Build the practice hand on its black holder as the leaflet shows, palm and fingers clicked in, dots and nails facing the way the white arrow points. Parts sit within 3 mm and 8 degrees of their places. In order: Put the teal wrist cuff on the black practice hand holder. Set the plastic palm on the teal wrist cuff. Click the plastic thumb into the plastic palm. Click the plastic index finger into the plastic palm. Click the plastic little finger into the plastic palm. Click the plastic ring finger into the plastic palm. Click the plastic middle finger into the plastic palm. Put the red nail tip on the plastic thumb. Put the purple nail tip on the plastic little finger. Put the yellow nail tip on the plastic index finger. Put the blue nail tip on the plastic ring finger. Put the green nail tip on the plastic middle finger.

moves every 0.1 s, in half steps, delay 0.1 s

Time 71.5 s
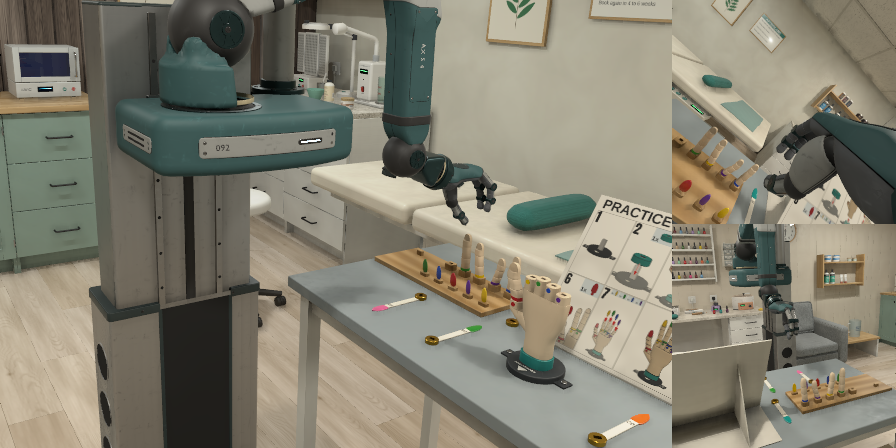C518 R572595566539588526574453548036t515521624i521572625m504572626e523474530

B458500500
B469500500
B482500500
hold
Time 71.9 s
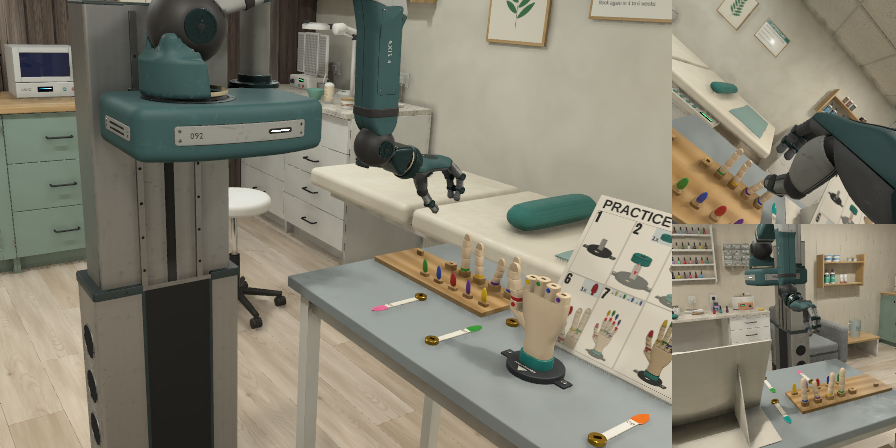C518 R561595582539588525574453549036t515521624i521572625m504572626e512474545

hold
hold
hold
hold
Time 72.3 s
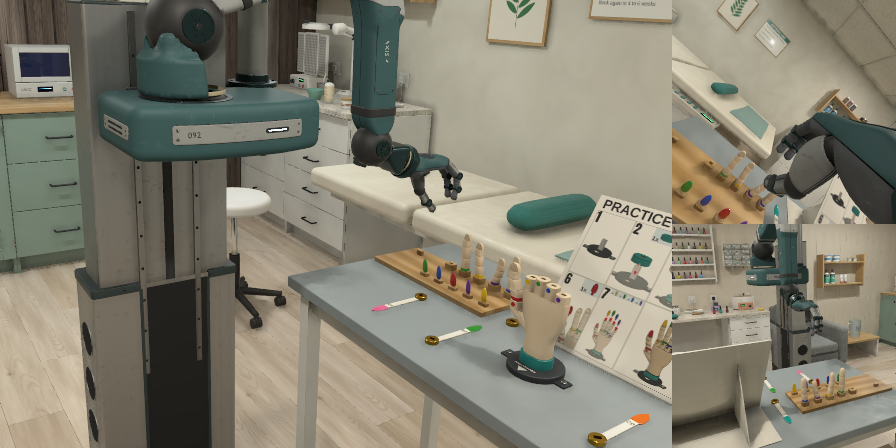C518 R561595583539588526574453548036t515521624i521572625m504572626e512474547

R513508509495500506500
R529516517493500511500
R540522526490500517500
R545524530486500519500
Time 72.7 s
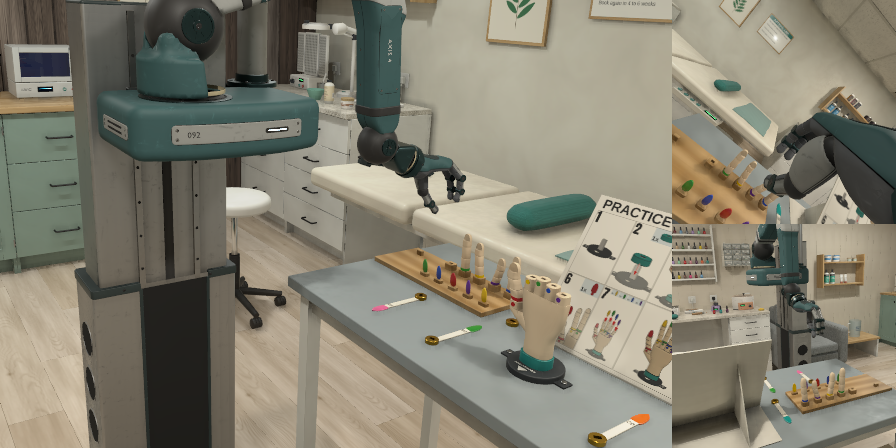C518 R563597585535591523576458550036t515521624i521572625m504572626e512475547

R547526533486500521500
R549528531486500521500
R549528533486500521500
R549528533486500521500
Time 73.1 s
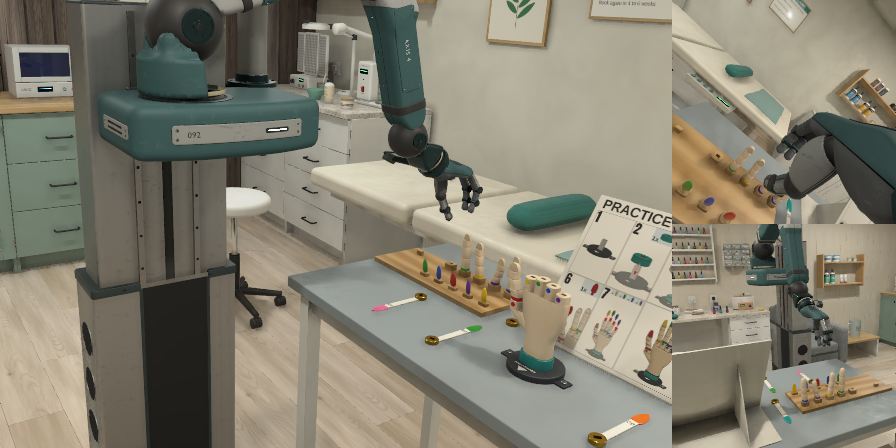C518 R573604591521597514581475553036t515521624i521572625m504572626e513478548

R549526533486500519500
R547526529486500519500
R538522524489500515500
R526514519493500511500
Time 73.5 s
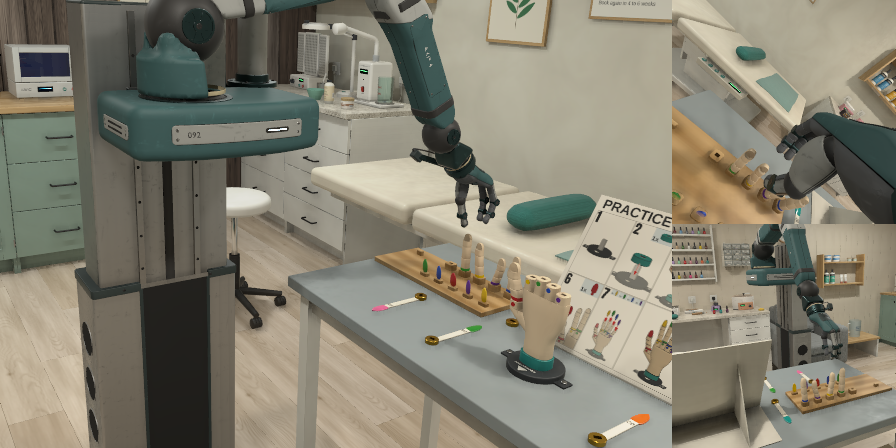C518 R583610598505600503583494555036t515521624i521572625m504572626e516487549

R513506509
hold
hold
R500500500500500500500
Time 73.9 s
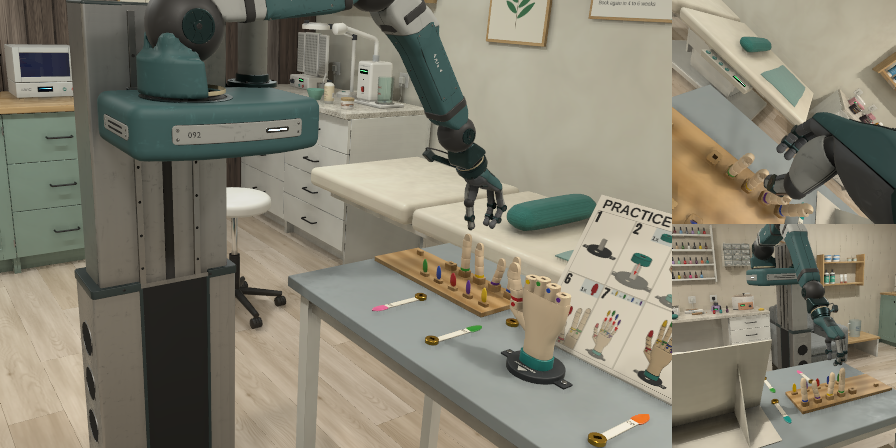C518 R587612600500600500584500555036t515521624i521572625m504572626e517492550

R500500500
hold
hold
hold
hold
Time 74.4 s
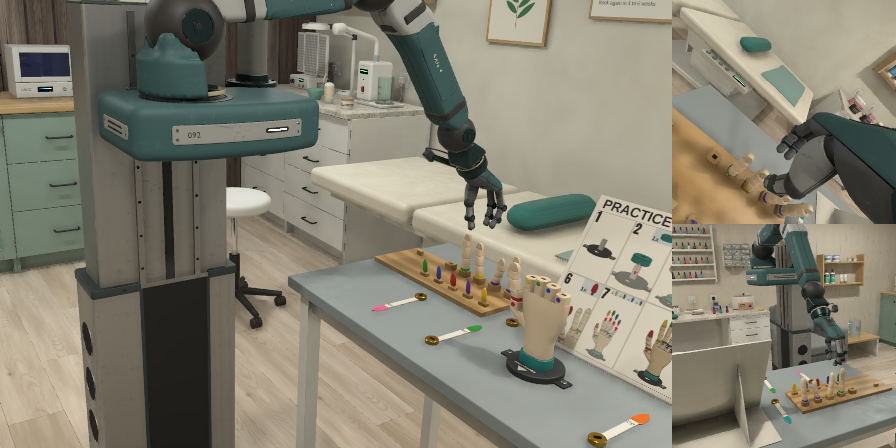C518 R587612600500600500584500555036t515521624i521572625m504572626e517492550

hold
R502524496
R505548494
R503554494
R502548496
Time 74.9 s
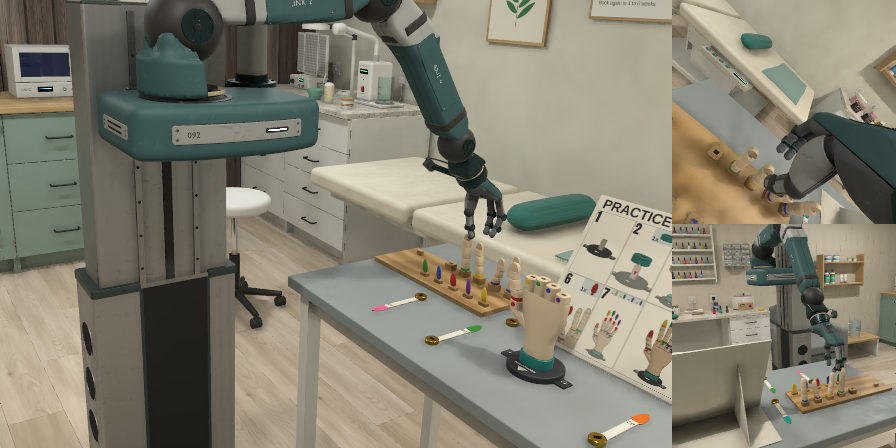C518 R587619600500600500584500555036t515521624i521572625m504572626e518497550

R500544498
R498536498
R500520500
R500506500
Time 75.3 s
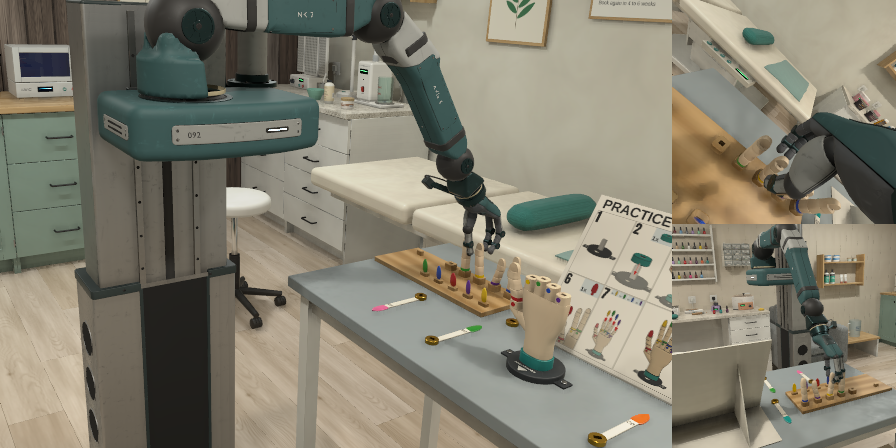C518 R587627599500600499584500555036t515521624i521572625m504572626e519505551

hold
hold
Rt501507500i500494500m500494500
R500500500500500500500t500509500i500495500m500495501
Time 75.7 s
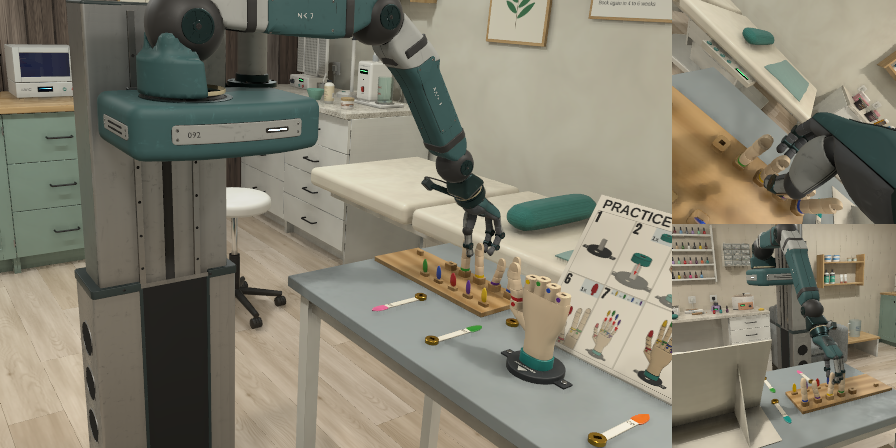C518 R587628599500600500584500555035t515522624i521572625m504572626e519506551

Rt501509501i500495501m500495501
Rt501507500i500495500m500494500
Ri500495500m500493499
Ri500494500m500494499
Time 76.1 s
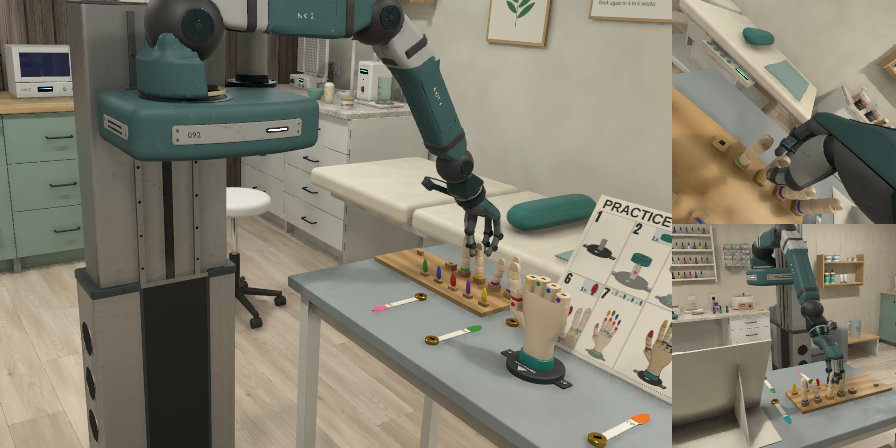C518 R587628599500600500584500555017t516532625i521564626m504564626e519506551

Rt500501500i500496500
Rt499502500i500496499
Rt499503499i499495498m501498499
Rt499505499i499495498m501497499
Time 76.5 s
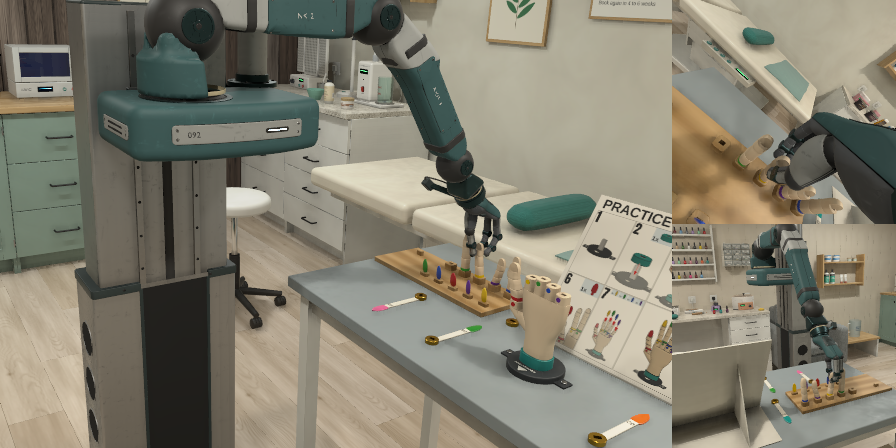C518 R587628599500600500584500555013t516532625i522560626m504560626e519506551

Rt500507498i499495498m501497498
Rt500509497
R500496498
R500478498t500511497m500498499
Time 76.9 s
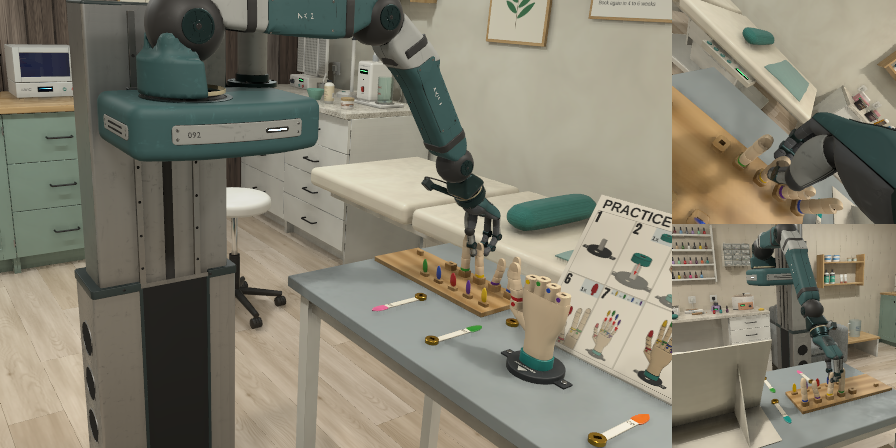C518 R587628599500600500584500555012t516533624i521560625m505560625e519506551

R496454498
R489426493
R479408488
R473396483
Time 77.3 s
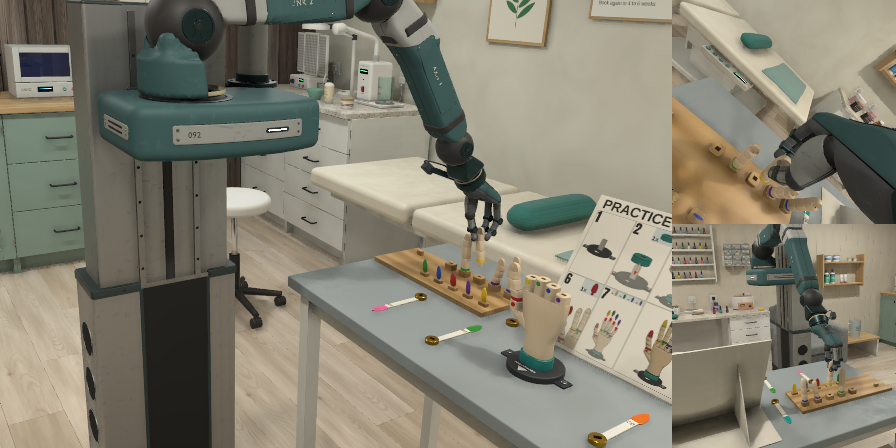C518 R586616598501600500584499555011t515534624i521560625m505560625e518497550

R470394481
R460400474
R447410467
R430428457
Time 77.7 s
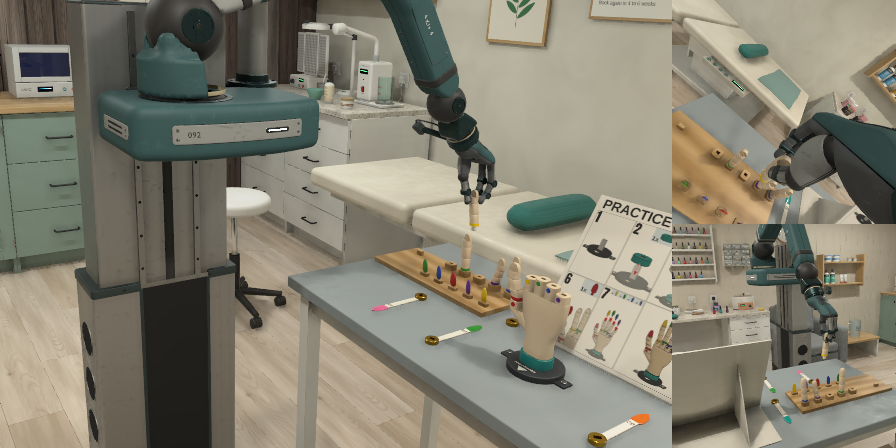C518 R578594593501600500584499555011t515534624i521560625m505560625e512474546

R420448452
R426470455
R441490464
R466498481
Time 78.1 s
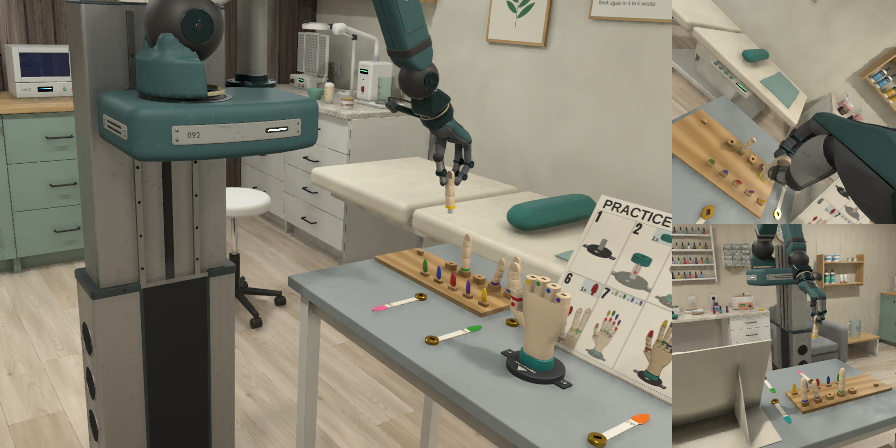C518 R563584584501600500584499555011t515534624i521560625m505560625e503457540

hold
hold
hold
B503500500
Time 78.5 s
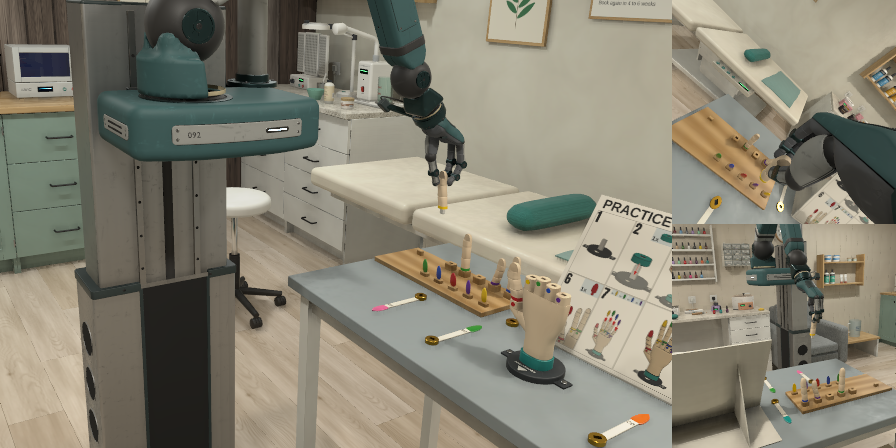C518 R560584583500600500584500555011t515534624i521560625m505560625e501455540

B511500500
B523500500
B535500500
B546500500
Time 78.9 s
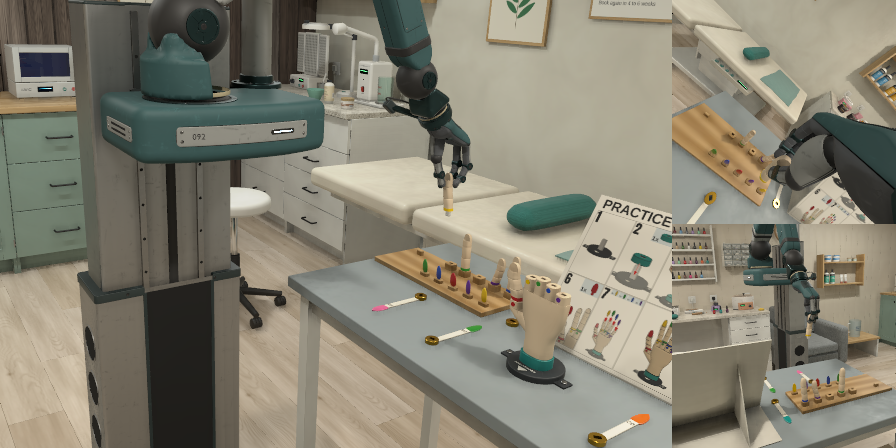C518 R564584577500600500584500555011t515534624i521560625m505560625e504455536

B554500501
B560500501
R500500500500500500500 B563500501
B564500500
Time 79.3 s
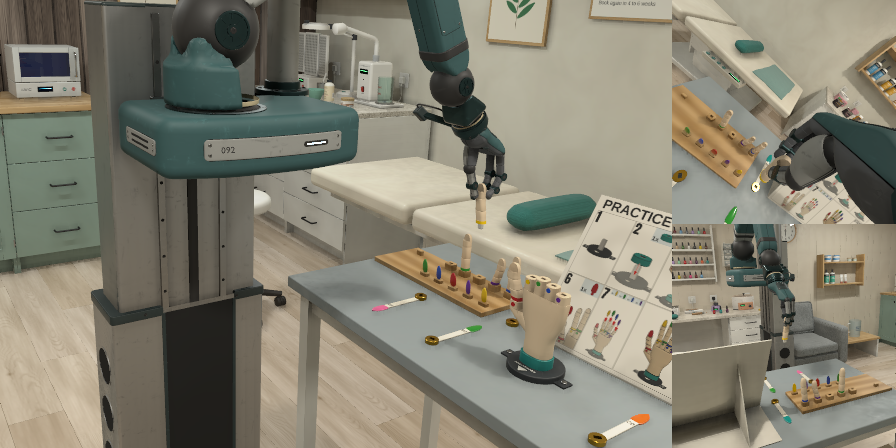C518 R577584557500600500583500555011t515534624i521560625m505560625e516455517

B562500500
R498500500 B558500501
B552500501
B543500500
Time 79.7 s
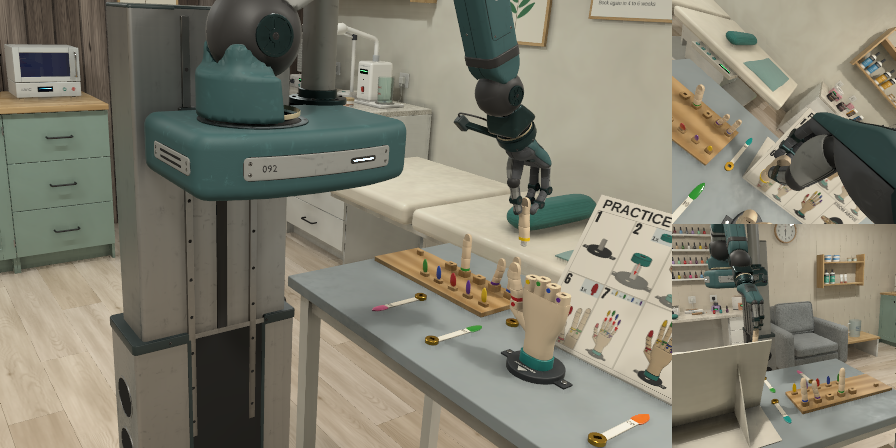C518 R592584536500600500583500555011t515534624i521560625m505560625e532455495

B533500500
B520500500
B508500500
hold
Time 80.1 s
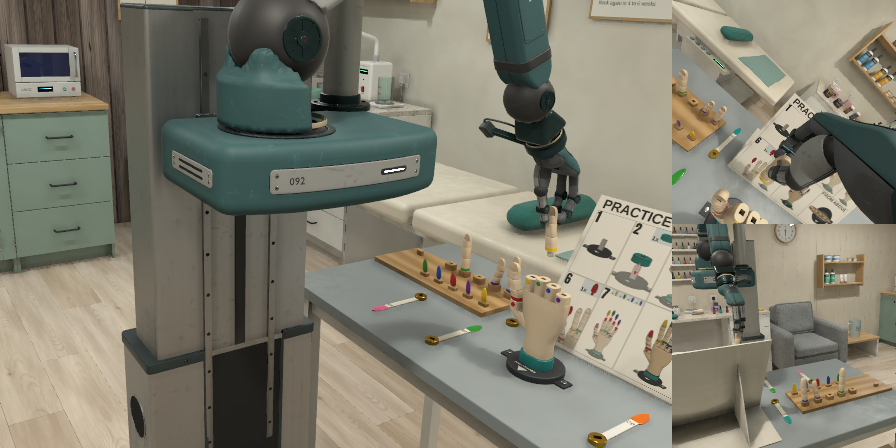C518 R599584525500600500583500555011t515534624i521560625m505560625e540455483

hold
hold
hold
hold
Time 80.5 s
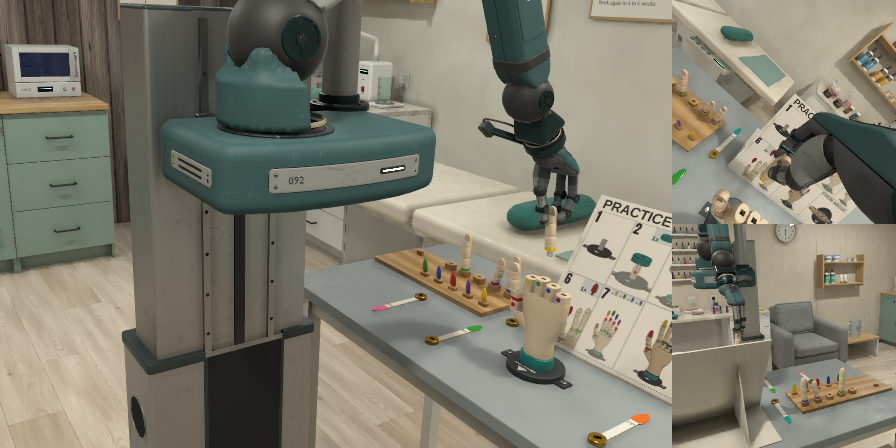C518 R599584526500600500583500555011t515534624i521560625m505560625e540455483

hold
hold
hold
hold
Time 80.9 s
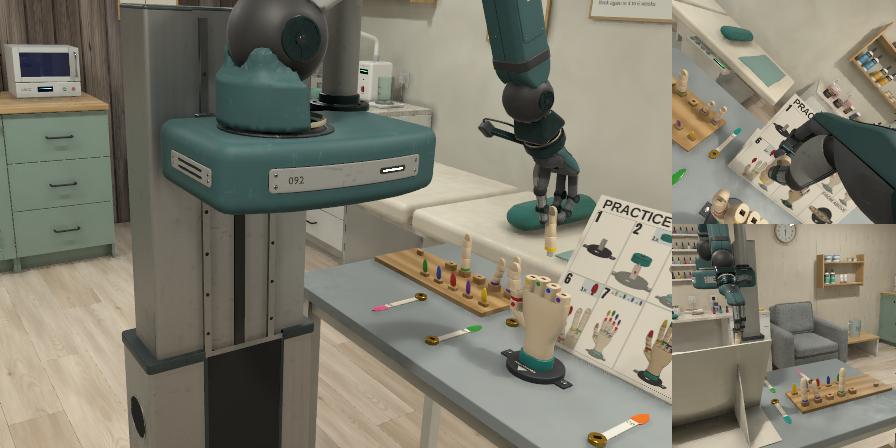C518 R599584526500600500583500555011t515534624i521560625m505560625e540455483

hold
R485502489
R470506473
R467506467
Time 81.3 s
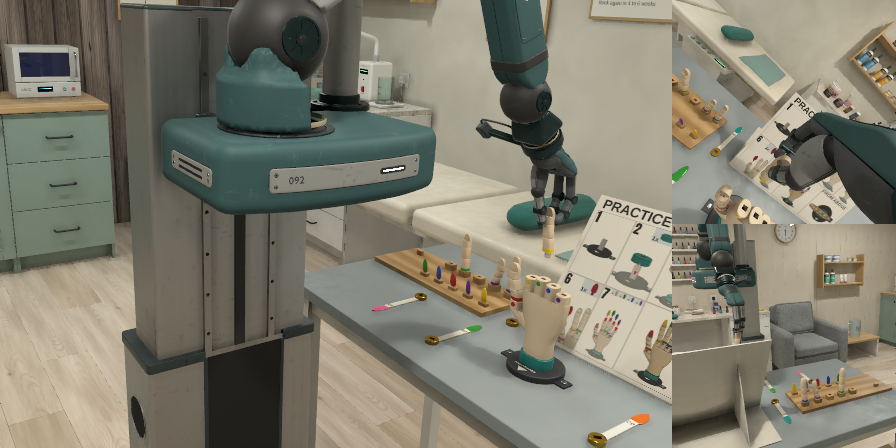C518 R597585524500600500583500555011t515534624i521560625m505560625e540455482

R467506469498500500500
R474512477
R483518484
R493520491
